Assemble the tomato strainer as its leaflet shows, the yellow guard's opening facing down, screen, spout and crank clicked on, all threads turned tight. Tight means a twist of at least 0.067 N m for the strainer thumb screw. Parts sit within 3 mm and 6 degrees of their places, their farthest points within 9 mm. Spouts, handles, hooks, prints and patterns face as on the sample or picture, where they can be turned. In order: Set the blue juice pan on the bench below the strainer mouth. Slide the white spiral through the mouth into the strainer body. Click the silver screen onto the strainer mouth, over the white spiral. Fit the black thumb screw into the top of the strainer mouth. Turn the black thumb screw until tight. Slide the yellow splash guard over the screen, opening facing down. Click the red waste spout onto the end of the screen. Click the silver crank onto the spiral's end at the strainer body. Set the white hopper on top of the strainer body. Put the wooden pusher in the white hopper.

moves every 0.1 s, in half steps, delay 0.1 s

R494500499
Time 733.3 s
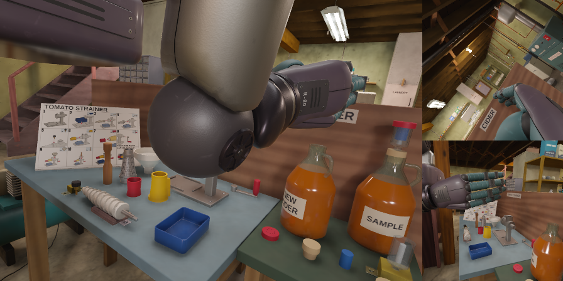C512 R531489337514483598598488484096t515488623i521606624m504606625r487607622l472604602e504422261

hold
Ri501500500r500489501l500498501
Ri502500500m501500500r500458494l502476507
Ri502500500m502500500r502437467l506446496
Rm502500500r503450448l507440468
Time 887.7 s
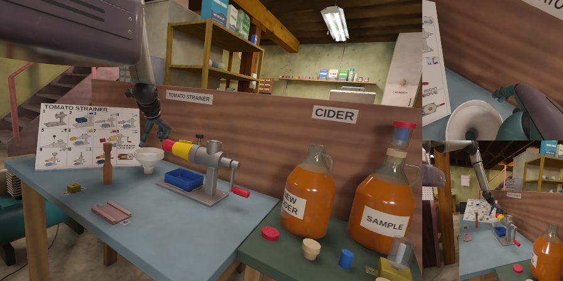C512 R445553472478596514551500586096t515488623i524605624m506606625r490541566l478539560e432422401

Rt500486493i498516491m499512493r499507526l501499512
Rt500481487i498519487m498519487r496539547l497517538
Rt502482487i498516487m498518486r492575537l493558541
Rt501490490i499510491m499513490r498580510l488581512
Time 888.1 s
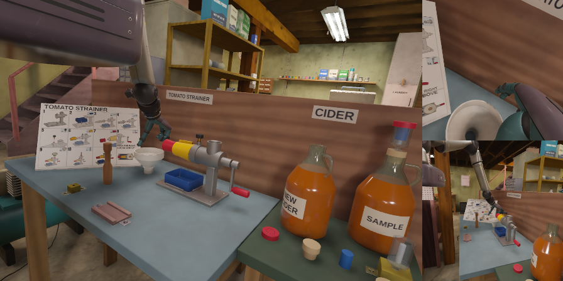C512 R445553472478596514551500586096t515474616i522620616m505618618r488549596l479539577e432422401

Rt499495495r501550492l492563488
Rr504517493l499527483
Rt499500499r503507496l502509490
R495508496t500502501i500497502m500498501r502502499l502504495
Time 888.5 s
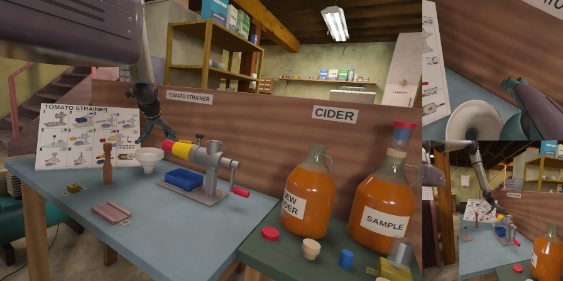C512 R445553472478596514551500586096t515464607i521630607m504631609r485627607l468619590e432422401

R492524498t500505503i500495503m500497501
R488542501t500501501i500498501m500499500r500498502l500499501
R486556504t500503502i500498501m500499500r500498502
R486562504t500506504i500496502m500498501
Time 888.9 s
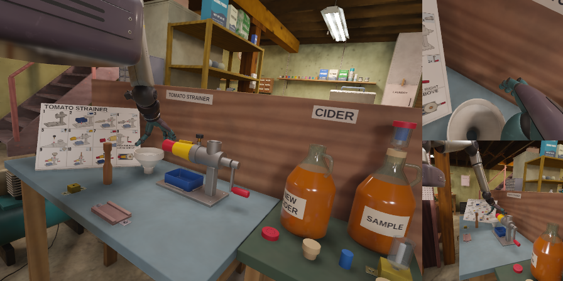C512 R444555472478596514551500586096t515467608i521626610m504628609r487628606l470623585e432424402

R486558504t500510507i500494504m500497502
R488546503t500498500i500501500m500499502l500501500
R490530499t500497499i500502499m500501500l500500501
Rt500494497i500503499m500500501l500500501
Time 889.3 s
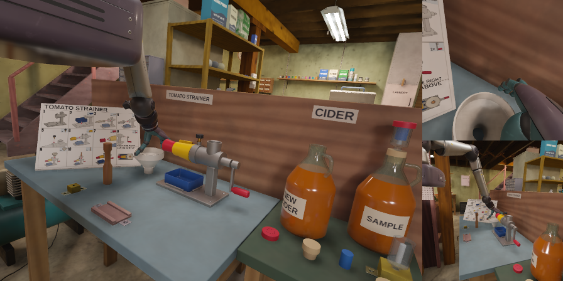C512 R443564473478596514551500586096t515473613i521623612m504626611r487627608l470622586e430433404

hold
Rt500504503i500496503m500496504r500495504l502495505
Ri500494504m500495504l502495505
Ri500495504m500495504r500495504l501495505
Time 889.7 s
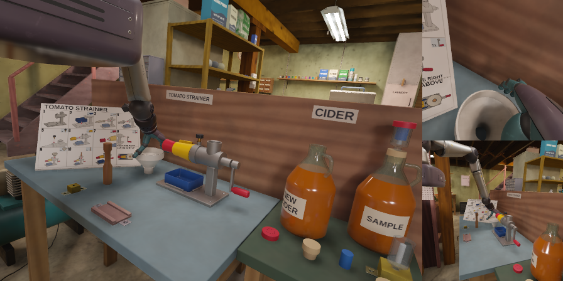C512 R442566473478596514551500586096t515468611i521625612m504626612r487626609l471620589e429435404

Ri500496503m500495504r500495504l500494505
Ri500496503m500495504r500495504
Rt500501501i500495504m500495504r500495504l500495504
Rt500503502i500496503m500494503r500494504l500495503
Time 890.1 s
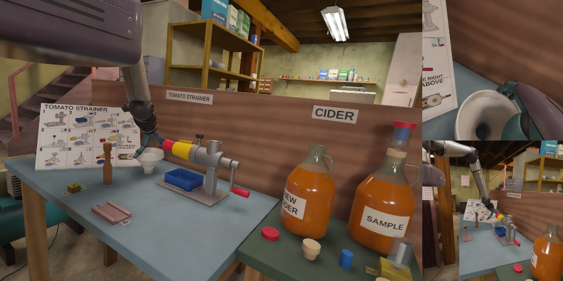C512 R442566473478596514551500586096t515473614i521618616m504619618r488619615l472612597e429435404

Rt500504503i500495503m500494503r500494504l500496503
Rt500505503i500494504m500495503r500494503l500496503
Rt500505503i500494503m500496503r500494503l500496503
R499500496t500502501i500499500m500496503r500494502l500495503
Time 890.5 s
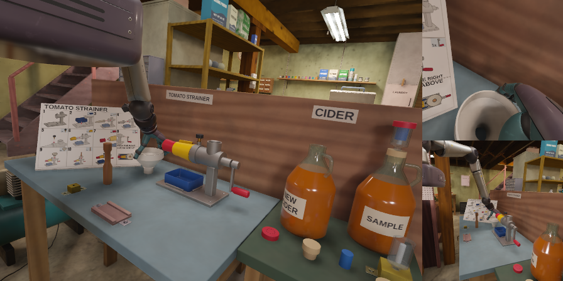C512 R442566473478596514551499586096t515477617i521613620m504612622r488612619l472607601e429435404

Rt500500499m500495502r500495501l500496502
Rm500494501r500496501
Rt500503501i500498501m500499500r500499500l500501499
Rt500512505i500495502m500498500l500502499
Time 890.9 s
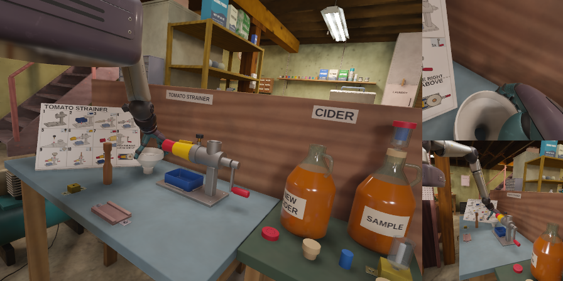C512 R442566473478596514551499586096t515477617i521613620m504608625r488605621l472601604e429435404

Rt500518506i499492503m500497501
Rt499517505i499490503m500493501
Rt498513503i499487504m500489502r500496501
Rt497511502
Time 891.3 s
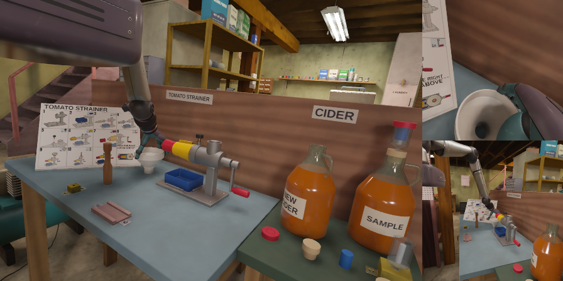C512 R442566473478596514551499586096t517485621i521614620m504611624r488606621l472603603e430435404

hold
hold
R499476496
R503446493t496511502m501488502e513476498
R509406492e522436490
